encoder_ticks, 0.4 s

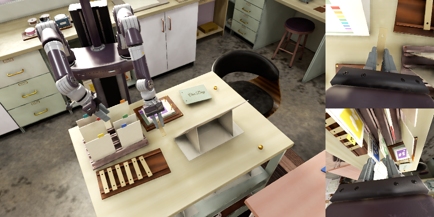R joints -15 46 -7 77 -149 -58 85, 550 43 231, 2 45 -89, -100 -7 -5, 34. L joints 8 13 60 73 -49 9 -133, 533 280 76, 44 18 -88, 17 -98 -12, 19. Torso joints 771. Base. Camera 1290 210 1011, -68 8 -73, 18 98 -6
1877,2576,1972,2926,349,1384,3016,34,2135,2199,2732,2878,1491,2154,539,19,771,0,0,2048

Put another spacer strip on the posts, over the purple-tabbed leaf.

1880,2580,1972,2921,350,1381,3013,34,2132,2204,2729,2875,1493,2158,540,0,771,27,-39,2124
